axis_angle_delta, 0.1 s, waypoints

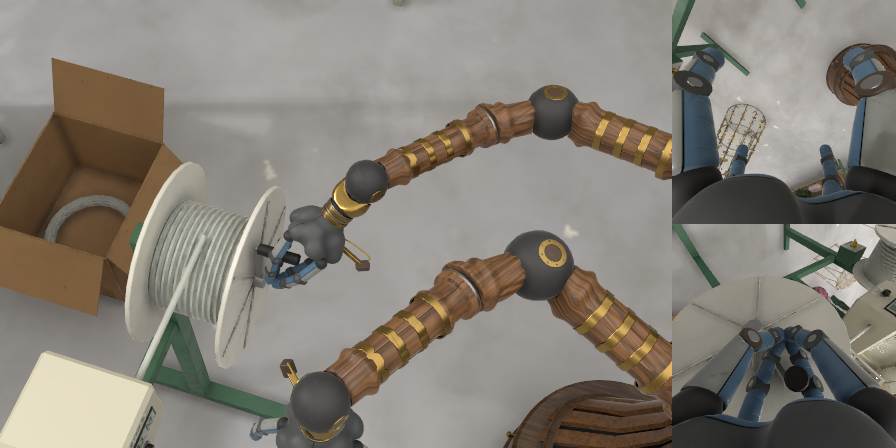R 939 45 1079, 47 53 -71, 62 37 69, 4, tips 0 -11 180, 11 0 181, 2 13 182, -10 1 181. L 738 394 1233, 0 0 -100, 0 -100 0, 195, tips 0 110 179, 110 0 179, 0 -110 179, -110 0 179. Camera 642 718 2621, 13 -47 -87, -95 -30 2

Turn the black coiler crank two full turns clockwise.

right position: 0.0 -6.8 -3.7; rotation: 0.67 0.60 -0.43 0.3; gripper: 0.0; thumb: 0.0 0.6 -0.3; index: -1.2 0.0 -0.4; middle: -0.2 -1.4 -0.4; ring: 1.1 -0.1 -0.3
left position: -0.1 0.0 0.1; rotation: 0.62 -0.65 0.44 0.1
